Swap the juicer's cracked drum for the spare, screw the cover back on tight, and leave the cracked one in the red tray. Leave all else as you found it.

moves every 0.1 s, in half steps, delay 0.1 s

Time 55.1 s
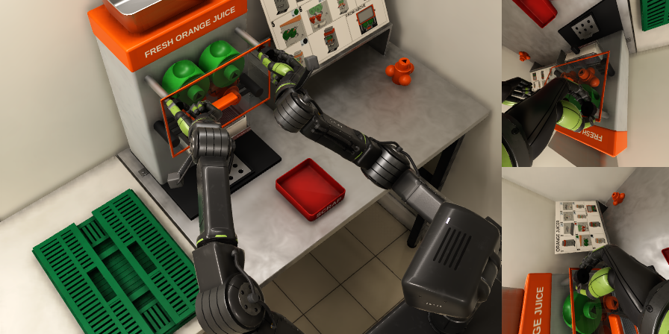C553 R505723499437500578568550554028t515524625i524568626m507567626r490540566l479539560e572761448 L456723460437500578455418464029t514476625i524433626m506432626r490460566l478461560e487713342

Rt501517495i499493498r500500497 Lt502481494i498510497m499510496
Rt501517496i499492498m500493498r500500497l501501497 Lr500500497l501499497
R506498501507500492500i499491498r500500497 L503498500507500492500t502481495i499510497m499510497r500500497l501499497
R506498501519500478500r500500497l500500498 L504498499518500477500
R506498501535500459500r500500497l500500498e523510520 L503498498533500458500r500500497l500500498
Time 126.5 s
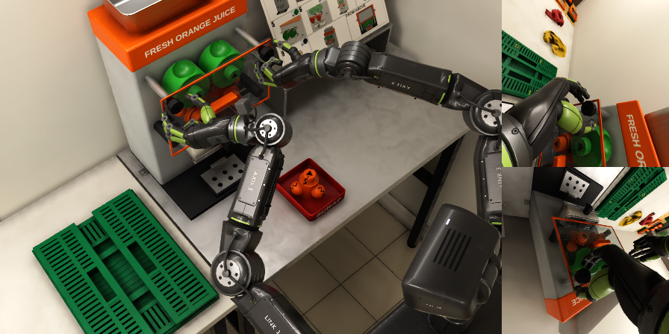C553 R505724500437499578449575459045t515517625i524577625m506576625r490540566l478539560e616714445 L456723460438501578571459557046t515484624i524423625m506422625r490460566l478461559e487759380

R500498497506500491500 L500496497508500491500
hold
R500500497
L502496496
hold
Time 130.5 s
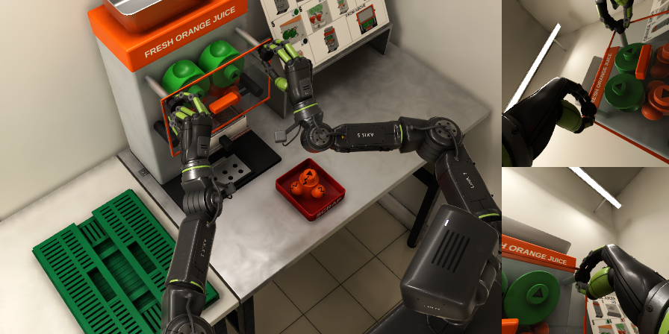C553 R504723499437500578530408524026t515526624i524567625m506567625r490543556l478542551e605759464 L455723460437499578442567454026t515474624i524433625m507433625r490457556l478459551e466738335

R503496498442502573500 L503496500440500570500
R505496496441500574500e419514465 L503498500441500571500
R505496496441500574500 L503498500441500571500
R503496498441500571500e433500460 L503498500438500571500
R503496498439500573500 L503498500438500571500e529472536
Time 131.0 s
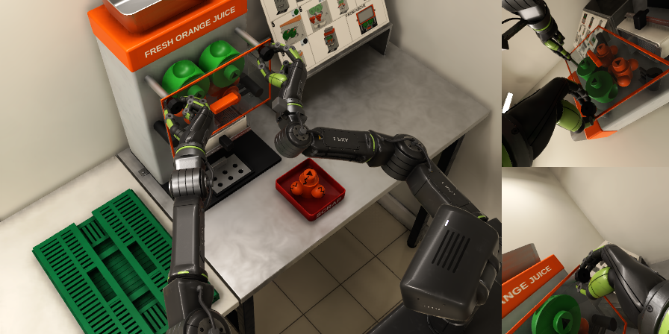C553 R504723499437500578575472560026t516526624i524567625m506568625r490543556l478542551e584765456 L455723460437499578423485438026t515474624i524433625m507433625r490457556l478459551e474724332

R505496496439500573500 L501498502440500570500
R504496495446500568500 L501498502446500565500
R502496496457502552500e472482473 L503496500457498552500
R502496496471500534500 L503496500471498534500
R504496495486500518500 L501498502486500515500
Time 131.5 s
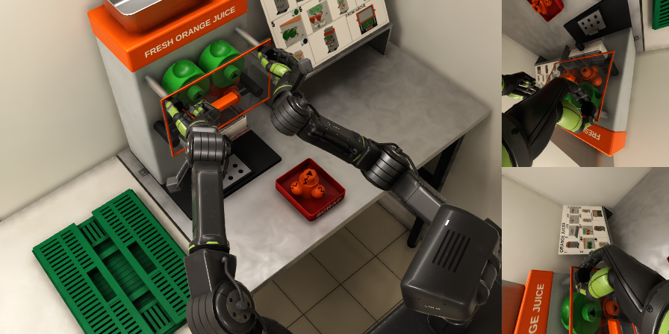C553 R504723499438501578570545555026t516526624i524567625m506568625r490543556l478542551e571762447 L455722460438500578452421461026t515474624i524433625m507432625r490457556l478459551e483715341

hold
L503498500500500500500
hold
hold
Rt500517495i499493498
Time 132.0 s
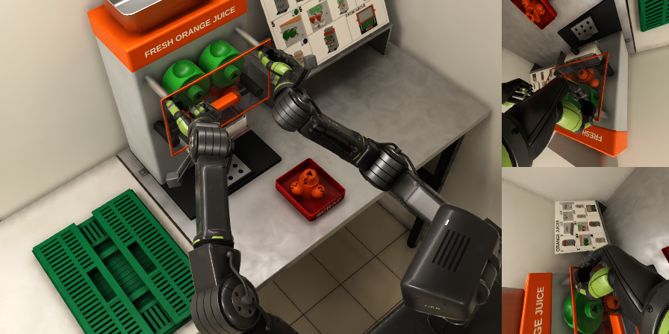C553 R504723499438500578568551553026t517526624i524568625m506567625r490543556l478542551e570761446 L455722460438500578456417465026t515474624i524433625m507432625r490457556l478459551e485714342

hold
Rt500510498i499496499m500496499 Lt500491498i499504499m500504499
Rt500501500i500499500m500499500 L503498500503500498500t500499500i500501500m500501500
R503496498503500498500t500498500i500502500m500502500 Lt500502500i500498500m500498500
R503496498505500496500t500496500i500504500m500504500 L501498502504500495500t500504500i500496500m500496500
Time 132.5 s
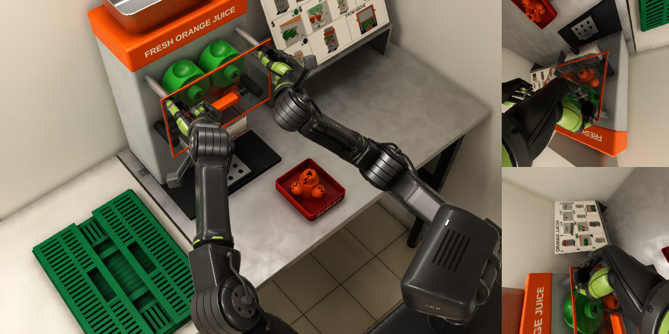C553 R504723499438500578568551553028t517525624i524568625m506568625r490543556l478542551e570761446 L455722460438500578456418465027t515474624i524432625m507432625r490457556l478459551e485714342

R503496498510498487500t500493500i500508500m500508500r500499502l500499501 L501498502510500487500t500508500i500493500m500492500r500501502l500501501
R502496499522498473500t499493500i500507500r500498504l500499504 L503500500524500472500i500492500m500492500r500502504l500501503
R502496499538500454500m500505500r501497505l500499503 L504502499540500453500i500495500m500495500
R503496498555500434500t499498500r500499506l501499505e537512533 L504500499554500432500m500499500r500501506l501501506
R503496500567500420500 L504498499565500419500l501501504
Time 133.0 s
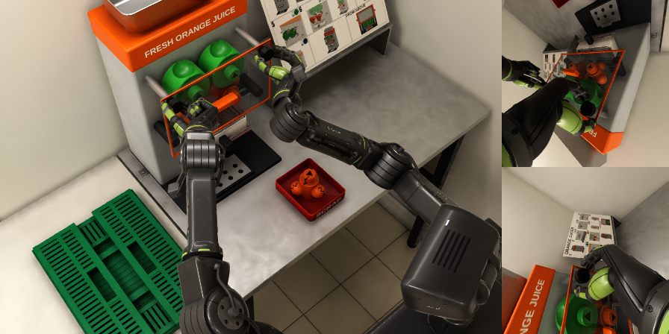C553 R504723499438500578576526560044t516517624i524576625m506576625r490541559l478540554e573763449 L455723460437500578440436451044t515482624i524423625m507422625r490459559l478460553e480717339

R504498502569500416500r500500504l500500503e566504545 L504498499569500416500r500500504l500500503
R504498499569500416500l500500502 L506498498571502417500r500500502l500500502
R506496501568500417500r500500502e583486541 L506498498571500417500r500500502
R504498499568500417500r500500502l501500501 L504498499571500417500
R504498499569500416500l501500501e592470529 L503500500571500417500r500500502l501500501
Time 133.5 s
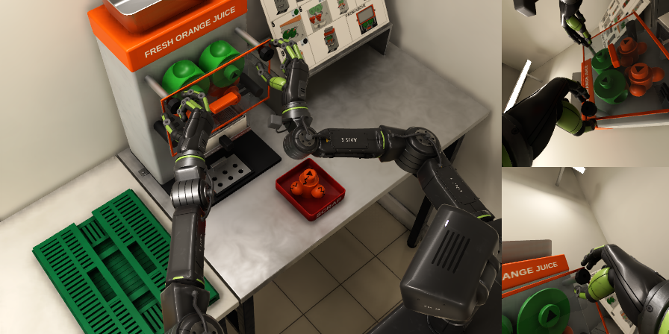C553 R504723499438500578557431545045t516517624i524577625m506577625r490540565l478540558e592763460 L455722460437500578426532441045t515483624i524423625m507423625r490459564l478461558e471728332

R503500500569500416500 L503500500569500416500
R503496500568500417500l500499501e588450511 L503498500569500416500e486568558
R503496498567498415500 L504498499571498417500e498560571
R503494498568498414500 L506498498571498417500
R503494498569500416500e558438487 L506498501569500416500e518552584
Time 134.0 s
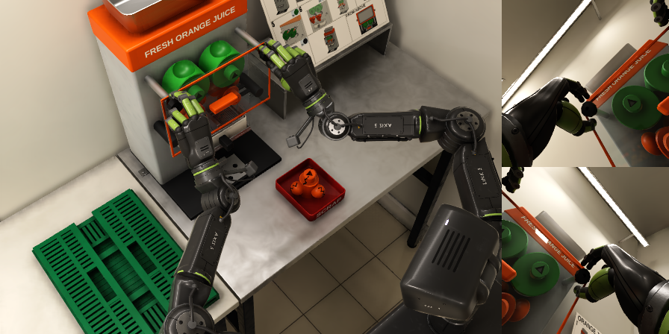C553 R504724499438500578475405480045t516517624i524577625m506577625r490540566l478539560e616752465 L455723460438500578491599493045t515483624i524423625m507423625r490459566l479461559e465745343

R500494497569500416500 L503500500571500415500
R500492497567500415500e527422470 L503498500571498415500e537538587
R501494494567498415500e511418462 L502498499569498416500
R500494493568498414500 L504496499571498417500
R499496496568500414500 L503498498569500416500e553514571
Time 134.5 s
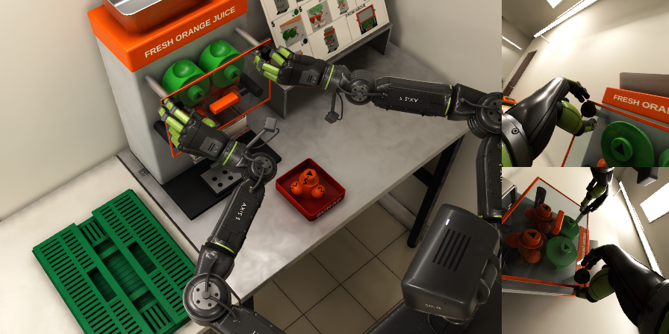C553 R505724500437499578424480438045t516517624i524577625m506577625r490540566l478539560e627732458 L455723460438500578563560550045t515483624i524423625m507423625r490459566l479461559e473757364

R499498496567502415500 L502498499569500416500
R499500496567502415500e451440454 L503496498569500416500
R500498493561500422500 L502498496563500423500
R500498493549500436500 L499498496551500437500
R499500496535502456500 L500498497535500456500
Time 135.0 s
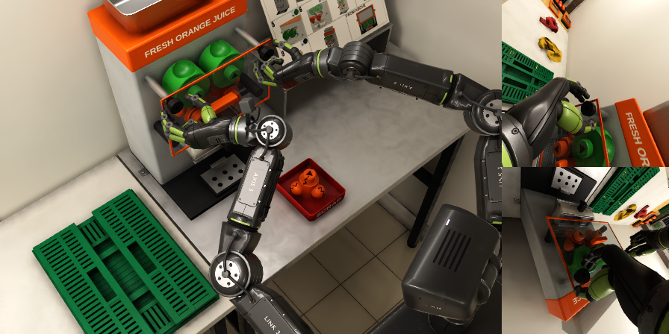C553 R505724500437500577445570455045t516517624i524577625m506577625r490540566l478539560e617716446 L456723460437500578573466559045t515483624i524423625m507423625r490459566l479461559e486759379

R499500496516502481500 L502496499516500481500
R500498497
hold
R500498497500500500500
hold
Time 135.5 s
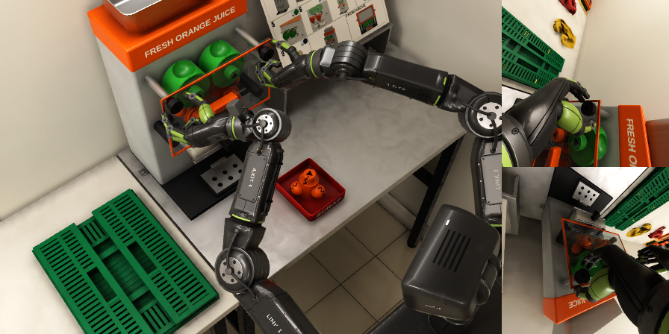C553 R505724500437500578455582464045t516517624i524577625m506577625r490540566l478539560e613713443 L456723460438501578567450554045t515483624i524423625m507423625r490459566l479461559e489758382

L499498496
hold
hold
Rt499507500i500493500m500493500 Lt500494500i500506500m500507500
Rt499512500i500489500m500489500 Lt500489500i500511500m500512500
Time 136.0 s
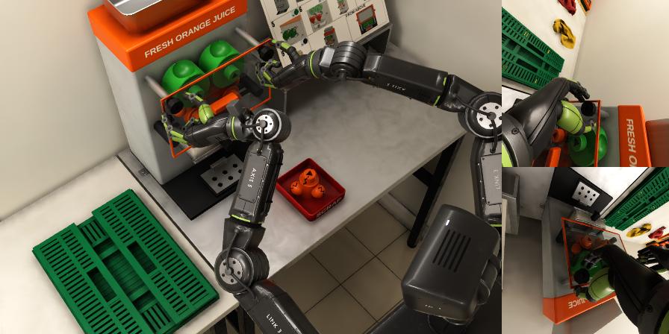C553 R505724499437500578455582464045t515517624i524576625m506577625r490540566l478539560e613713443 L456723460438501578568450554045t515483624i524423625m507423625r490459566l479461559e489758382

Rt500512500i500489500m500489500 Lt500489500i500511500m500512500
Rt500503499i500499500m500499500r500500499 Lt500499500i499500500m499500500
Rt501508498i499498499m500499499r500500498l501501498 Lt500496499i499501499m499501498r500500498l500500499
Rt501515495i499495498m500496497r500500497 Lt501489497i499504498m499504497r500500497l500500497
R500500497497500502500t502517495i499493498m500494497r500500497l501500497 L500498497498500504500t501485496i499507498m500507497
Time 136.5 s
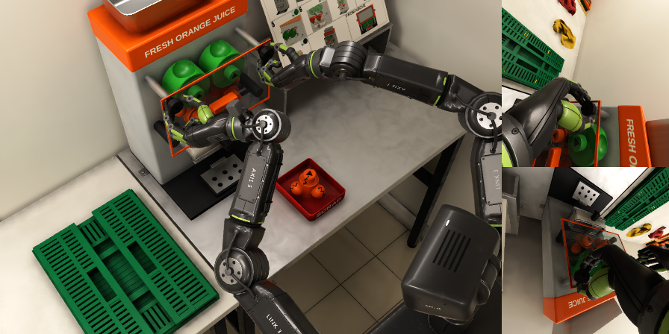C553 R505724500437500578455582464028t515525624i524568625m506568625r490540565l479539559e613713443 L455723460437501578568450555029t515475624i523430625m506431625r490459565l479461559e489758382

R501500494485500516500t502518495i499491498m500493498r500500497l501500497 L502498496488500517500t501489498i500506499m500505499r500500497e490496493
R501500494472500533500r500500497 L502498496474500532500t500491498m500505499r500500497l501499498
R501500494457498552500r500500497l500500498 L500496497458500551500l501499498
R502498496446498568500r500500497l500500498 L500496497447500567500i499506499r500500497l501499498
R500498497442498573500l500500498 L500496497442500573500l500500498e459502458
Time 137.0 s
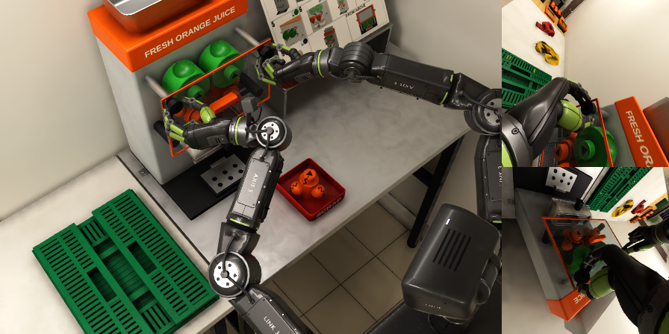C553 R505724500437500578434553447026t514526624i524567625m506567624r490540561l479539555e618717447 L456723460437500578577487562027t515473624i524431625m506432625r490459561l479460555e486759379

R501498494441500574500r500501497l500501498 L500496497439500573500r500500497l500500498
R501498494441500574500 L499496496441500571500
R499498496441498574500 L499496496441500571500r500499497l500499498e458484444
R501496494441498574500t504517496r499501498l500501499 L500496497442500573500
R502496496441498574500 L500496497441500571500e465472436
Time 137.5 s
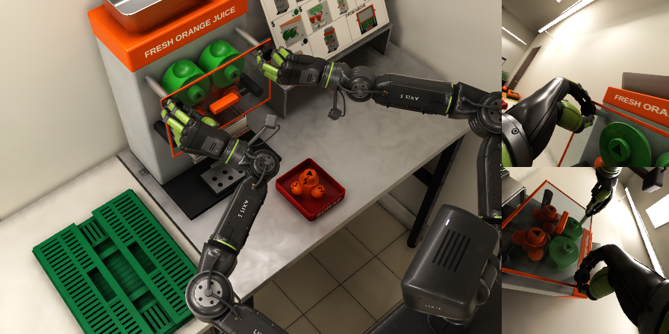C553 R505724500437500578426468441026t513526624i524567625m506567624r490541558l479540552e626730457 L455723460437500578556570545027t514473624i524432625m505432625r490459557l479459552e474757366

R502496496441500574500 L500496497441502571500t502490498r499499499l500499499
R502496496441500574500r500502499l500501499e464568525 L500496497441502571500e474464432
R499496496441500574500 L500496497443500570500
R499496496442500576500e441556511 L500496497443500570500e489456436
R502496496442500576500 L500496497441502571500
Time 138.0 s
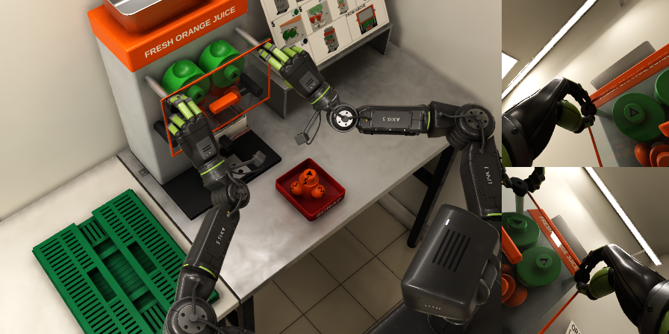C553 R505723500437501578466410473026t514526624i524567625m506567624r490543556l478542551e620749464 L455723460437500577500600500027t515474624i523432625m505433624r490458556l478458551e466749348

R502496496442500573500e428546497 L502496499441502571500e502450446
R500496497441500574500 L502496499441502571500
R502496496441500574500e418536484 L502496499441500571500t500487497r500499500e516446465
R502496496441500574500 L502498499439500573500t500485496i499505499m501505499
R502496496441502574500e418522471 L503498498438500571500t499484495i499507498
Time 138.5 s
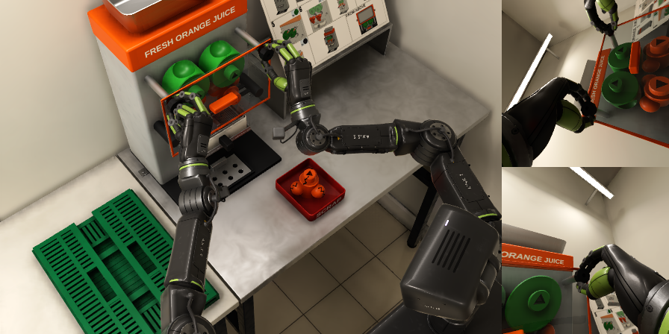C553 R504723500437501578533410527026t514526624i524567625m506567625r490543556l478542551e602761463 L455723460437499578440564452026t516474624i524432625m506433624r490458556l478458551e467735334

R502496496441502574500 L503498500440500570500m500506498
R502496496441502574500 L503498500440500570500t499485496
R503496498441500574500e430500460 L504498499440500570500e521478522
R503496498441500574500 L503498500439500573500
R503494498441500574500 L503498500439500573500
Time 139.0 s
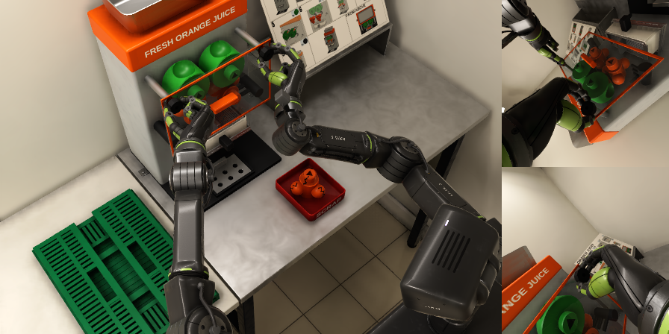C553 R504723499437500578577485562026t514526624i524568625m506567625r490543556l478542551e581765455 L455722460437499578425471440026t516473624i524432625m506432625r490457556l478458551e474723333

R503496498444500569500e456482465 L502498499443500567500
R503496498456502555500 L502498499455498553500
R503496498469502538500t504517496 L502498499467498537500
R503498498483500520500 L502498499482500519500
Lt499489497i499507498m501506498
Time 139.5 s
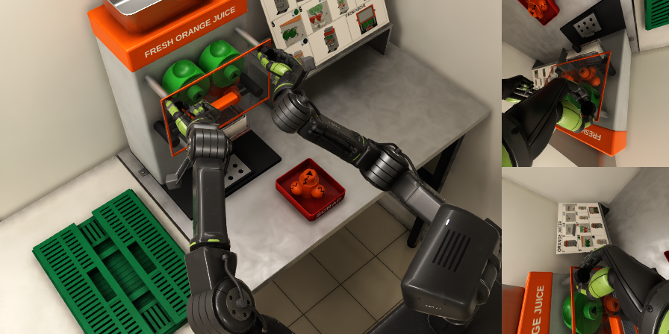C553 R504723499438500578568549554026t515527624i524568625m506567625r490543556l478542551e571762446 L455722460438500578454419464026t515472624i524431625m505432625r490457556l478458551e483715342

Lt500488497m501507498
Lt500486496i499508498m501508498
hold
hold
hold
